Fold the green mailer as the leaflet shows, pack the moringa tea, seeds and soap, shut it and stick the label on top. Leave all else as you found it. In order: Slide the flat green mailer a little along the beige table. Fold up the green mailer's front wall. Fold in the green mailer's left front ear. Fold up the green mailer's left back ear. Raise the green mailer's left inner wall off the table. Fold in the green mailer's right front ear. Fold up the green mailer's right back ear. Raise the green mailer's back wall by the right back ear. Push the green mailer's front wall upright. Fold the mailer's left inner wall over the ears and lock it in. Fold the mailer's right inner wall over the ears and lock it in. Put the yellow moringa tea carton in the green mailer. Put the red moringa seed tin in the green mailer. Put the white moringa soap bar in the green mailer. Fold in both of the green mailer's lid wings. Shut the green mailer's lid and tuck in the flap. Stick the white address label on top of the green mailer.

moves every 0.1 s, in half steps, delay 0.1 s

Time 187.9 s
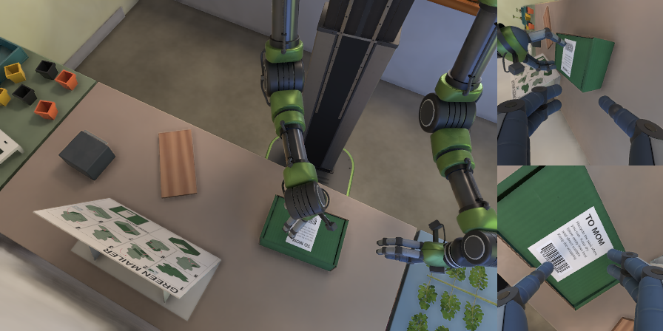C564 R539739321487598487427482434073t500455646i512545647m488545647e524681403 L591728297421558520556582487050t500534645i512467647m488467646e626683375

R490458545476490513500
R484466552477490511500
R476468568476486515500
R468468586474482519500
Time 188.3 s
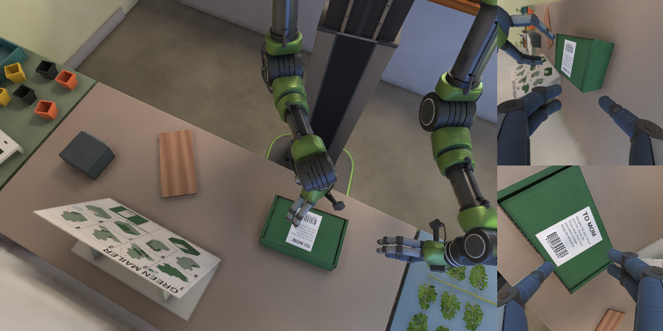C564 R539730327481594472434467433073t500455646i512545647m488545647e524684415 L591727297421558520556582486050t500534645i512467647m488467646e626683375

R460466601476478521500
R458464606478476522500
R458462608483474524500
R460464602488476523500
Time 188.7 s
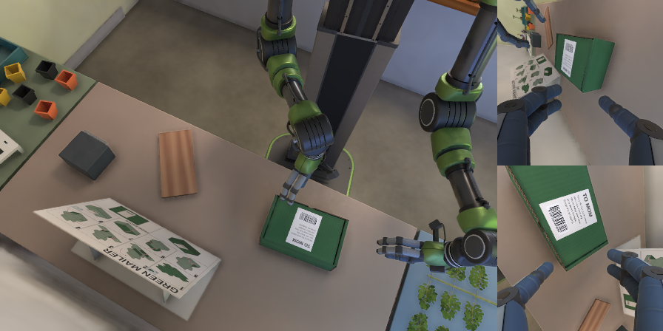C564 R533725341476587456446451432073t500455646i512545647m488545647e521687436 L591727297421558520556582486050t500534645i512467647m488467646e626683375

R470474572492484516500
hold
hold
hold
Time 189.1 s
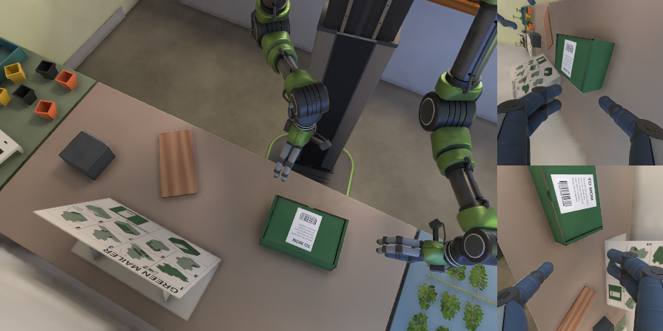C564 R528720354472581449459442430073t500455646i512545647m488545647e517685452 L591727298421558520556582486050t500534645i512467647m488467646e626683375

R501500503
hold
hold
hold
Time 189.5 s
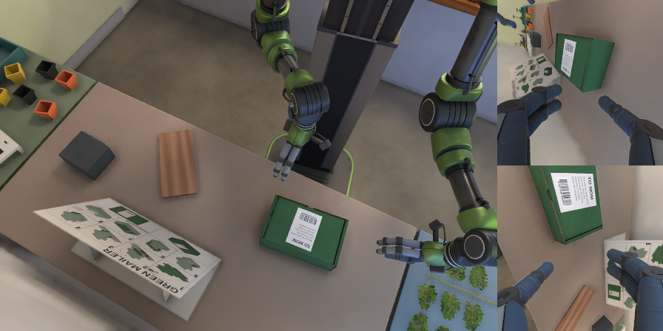C564 R528720354472581449459441430073t500455646i512545647m488545647e517685452 L591727297421558520556582487050t500534645i512467647m488467646e626683375

R501500504
hold
hold
hold
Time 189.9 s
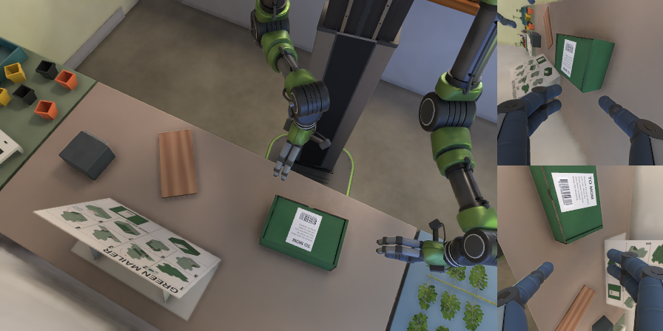C564 R528720354472581449459441430073t500455646i512545647m488545647e517685452 L591727297421558520556582486050t500534645i512467647m488467646e626683375

hold
hold
hold
hold
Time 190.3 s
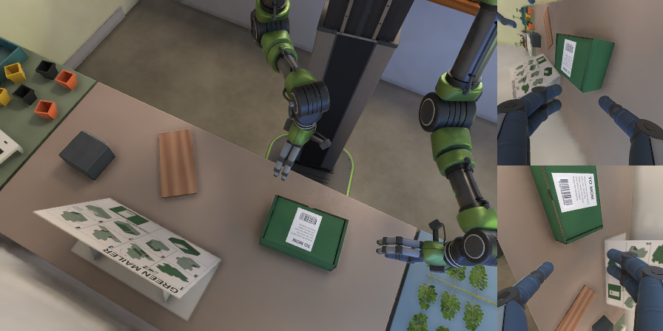C564 R528720354472581449459441430073t500455646i512545647m488545647e517685453 L591727297421558520556582486050t500534645i512467647m488467646e626683375

hold
hold
hold
hold
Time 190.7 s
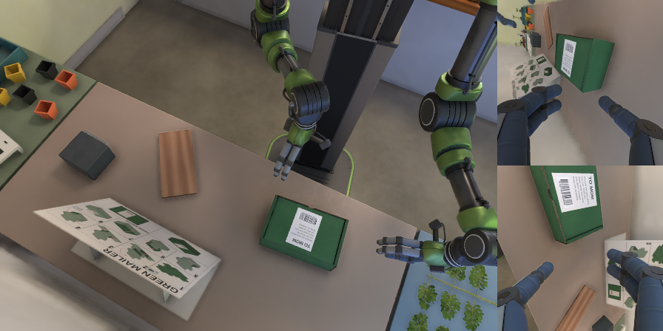C564 R528720354472581449459441430073t500455646i512545647m488545647e517685453 L591727297421558520556582486050t500534645i512467647m488467646e626683375

done
